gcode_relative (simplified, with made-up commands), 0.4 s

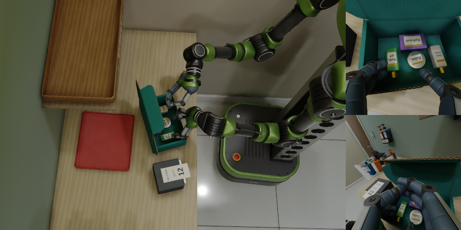R 596 184 1067, 58 75 -31, 75 -65 -16, 0, tips 0 1 139, 12 -3 143, -12 -2 144. L 558 218 911, 57 12 -81, 21 -98 0, 64, tips 0 41 145, 12 -40 146, -12 -40 147. Base. Camera 606 783 2468, -2 -37 -93, -99 -10 6

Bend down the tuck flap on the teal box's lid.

T1 G91 G1 X27.2 Y-58.7 Z19.1 A2.9 B6.9 C-6.9 S0.1
T1 M100 (thumb) 0.0 -0.9 2.9
T1 M100 (index) 0.0 0.5 1.5
T1 M100 (middle) 0.0 1.0 1.4
T2 G91 G1 X4.2 Y3.3 Z15.6 A0.0 B0.0 C0.0 S65.4
